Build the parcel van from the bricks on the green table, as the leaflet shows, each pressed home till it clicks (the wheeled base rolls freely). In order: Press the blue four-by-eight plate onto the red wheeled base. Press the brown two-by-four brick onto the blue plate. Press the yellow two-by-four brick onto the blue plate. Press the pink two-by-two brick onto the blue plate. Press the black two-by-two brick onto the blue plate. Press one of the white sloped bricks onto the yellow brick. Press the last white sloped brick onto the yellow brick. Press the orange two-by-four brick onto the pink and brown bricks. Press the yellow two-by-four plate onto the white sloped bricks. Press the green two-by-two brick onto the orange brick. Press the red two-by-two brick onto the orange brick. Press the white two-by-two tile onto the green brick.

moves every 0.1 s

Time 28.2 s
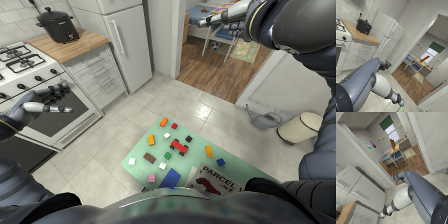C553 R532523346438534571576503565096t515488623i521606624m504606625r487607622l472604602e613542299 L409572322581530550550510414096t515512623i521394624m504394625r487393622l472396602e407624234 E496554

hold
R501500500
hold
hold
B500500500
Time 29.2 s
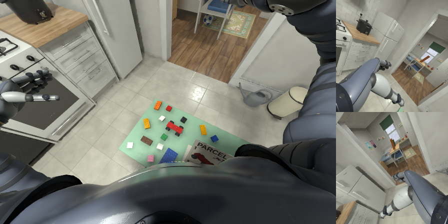C563 R520521352431533564569503573096t515488623i521606624m504606625r487607622l472604602e605540314 L400569315575530559559510420096t515512623i521394624m504394625r487393622l472396602e407622227 E490564

hold
hold
hold
hold
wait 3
Li499500500m500510500r500504501
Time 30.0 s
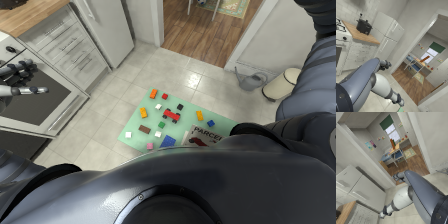C567 R515520354428533561565503576096t515488623i521606624m504606625r487607622l472604602e602539320 L397568312572530562562510422096t515512623i521394624m504394625r487393622l472396602e408621224 E487567

Li497500500m500534493r500524499l501512505
Li495500500m501555471r501558481l504543504
Li495500500m502548457r502559455l507562480
Lm502526462r503537450l506549456
Lr502511468l503521457
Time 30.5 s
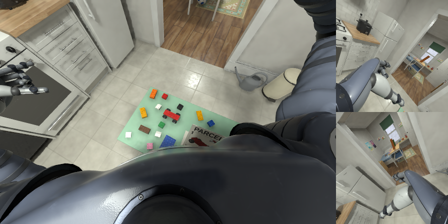C567 R515520354428533561565503576096t515488623i521606624m504606625r487607622l472604602e602539320 L397568312572530562562510422072t515512623i515395624m506456581r490460575l479462574e408621224 E487567

Lm500502493r501501489l500502479
Lm500500495l501500495
Lm500500496r500499496l500499496
L501496503501500502500t500492502i500514502
L503489510501500505500t500488501i500517498
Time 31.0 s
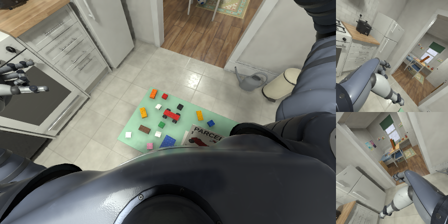C567 R515520354428533561565503576096t515488623i521606624m504606625r487607622l472604602e602539320 L397567313572531562562512422063t515508624i515403625m506456575r490460567l479461560e407621225 E487567

L507486517502501509500t500488501i500515496
L511488523503502513500t500490498i500510489
L515492526504503517500t500491493i500505492
L517494525505505518500t500490489i500503494
L519497523505506517500t501487498i501507500m500500499r500500498l500500499
